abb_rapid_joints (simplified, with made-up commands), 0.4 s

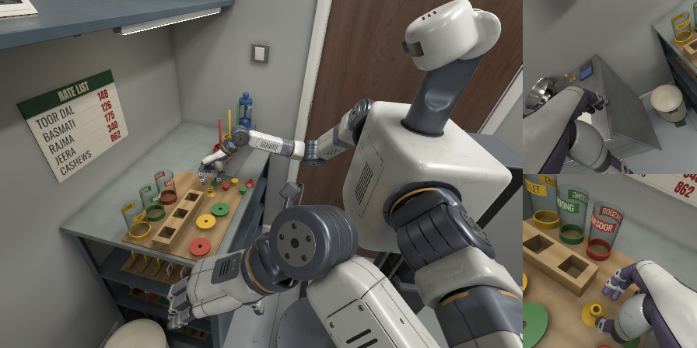R joints 16 36 -8 97 49 -66 16, 577 -294 915, 0 34 -94, 100 1 0, 32, tips 15 24 124, 24 71 126, 6 70 125, -10 40 66, -22 39 60. L joints 121 88 -97 140 -100 82 -127, 400 310 1185, 0 0 -100, -100 0 0, 96, tips 15 12 123, 21 -106 124, 4 -106 125, -13 -107 122, -28 -104 102. Torso joints 779. Base. Camera 350 499 1589, 2 -79 -61, -99 -9 7
T_ROB_R: MoveAbsJ [15.9,36.0,-8.1,96.6,48.9,-66.1,16.1], v10, fine, tool0;
T_ROB_R: g_MoveTo 31.7;
T_ROB_R: Set_thumb [14.8,23.6,124.3];
T_ROB_R: Set_index [23.7,70.5,125.5];
T_ROB_R: Set_middle [6.2,70.0,125.0];
T_ROB_R: Set_ring [-9.9,40.4,66.1];
T_ROB_R: Set_little [-21.7,39.1,59.8];
T_ROB_L: MoveAbsJ [121.1,87.8,-97.2,139.5,-100.2,81.8,-127.4], v10, fine, tool0;
T_ROB_L: g_MoveTo 96.0;
T_ROB_L: Set_thumb [15.0,12.0,123.1];
T_ROB_L: Set_index [21.1,-105.6,124.2];
T_ROB_L: Set_middle [4.0,-106.2,125.3];
T_ROB_L: Set_ring [-12.6,-106.9,121.5];
T_ROB_L: Set_little [-28.2,-104.4,102.2];
Set_torso [778.9];
Set_base [0.0,0.0,0.0];

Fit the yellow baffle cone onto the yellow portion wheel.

T_ROB_R: MoveAbsJ [14.9,34.2,-9.3,94.6,47.2,-63.2,15.3], v80, fine, tool0;
T_ROB_R: g_MoveTo 23.3;
T_ROB_R: Set_thumb [14.8,28.6,124.3];
T_ROB_R: Set_index [23.7,65.5,125.5];
T_ROB_R: Set_middle [6.2,66.0,125.0];
T_ROB_R: Set_ring [-9.5,40.5,65.7];
T_ROB_R: Set_little [-21.6,39.1,59.9];
Set_base [-0.1,-0.1,0.0];
